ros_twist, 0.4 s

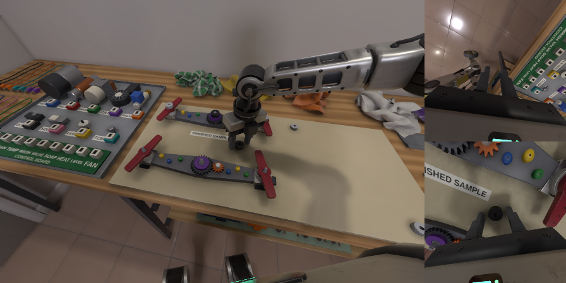R 432 -156 870, 0 0 -100, 26 -97 0, 48. L 301 430 1014, 0 0 -100, 100 -10 0, 24. Base. Head -10 49. Camera 117 -13 1268, 64 -11 -76, -17 -99 0

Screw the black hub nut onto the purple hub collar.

right_twist: {linear: {x: 0.000, y: 0.000, z: -0.007}, angular: {x: 0.00, y: 0.00, z: 0.01}}
right_gripper: {position: 0.048}
left_twist: {linear: {x: 0.000, y: 0.000, z: 0.000}, angular: {x: 0.00, y: 0.00, z: 0.00}}
left_gripper: {position: 0.024}
cmd_vel: {linear: {x: 0.000, y: 0.000}, angular: {z: 0.000}}
head: {pan: 0.00, tilt: 0.00}
